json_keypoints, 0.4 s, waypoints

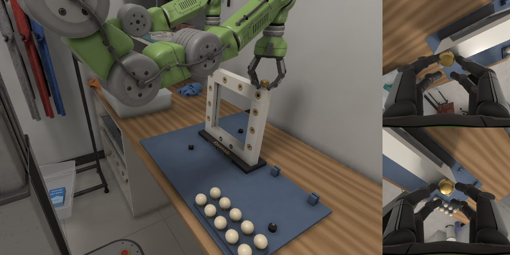R 628 -140 1135, 1 0 -100, 63 -78 1, 35, tips 18 -26 146, 18 25 146, -18 16 144, -18 -17 144. L 624 150 1133, 2 -2 -100, -45 -89 0, 34, tips 18 25 147, 18 -25 146, -18 -16 144, -18 16 144. Base. Camera 40 -646 1391, 46 74 -50, 86 -52 2
{"right": {"points": [626.8, -140.0, 1254.7, 610.8, -119.1, 1134.5, 645.3, -161.6, 1135.0], "thumb": [18.4, -25.9, 146.0], "index": [18.4, 24.9, 146.4], "middle": [-18.4, 15.9, 144.0], "ring": [-18.4, -16.7, 144.2]}, "left": {"points": [620.8, 152.0, 1252.9, 611.6, 125.8, 1133.1, 636.0, 173.9, 1132.8], "thumb": [18.2, 25.4, 146.5], "index": [18.4, -24.6, 146.3], "middle": [-18.4, -16.3, 144.2], "ring": [-18.4, 16.4, 144.0]}, "base": [0.0, 0.0, 0.000]}

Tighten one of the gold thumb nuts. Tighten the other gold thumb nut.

{"right": {"points": [631.3, -144.9, 1255.0, 608.9, -129.8, 1134.7, 656.1, -159.9, 1135.2], "thumb": [18.4, -25.8, 146.0], "index": [18.4, 25.7, 146.3], "middle": [-18.4, 24.9, 146.0], "ring": [-18.4, -24.7, 146.1]}, "left": {"points": [618.6, 144.4, 1253.2, 618.0, 116.0, 1133.4, 626.0, 170.6, 1133.1], "thumb": [18.2, 26.4, 146.5], "index": [18.4, -25.3, 146.2], "middle": [-18.4, -25.1, 146.3], "ring": [-18.4, 25.2, 146.1]}, "base": [-0.2, 0.0, 0.000]}
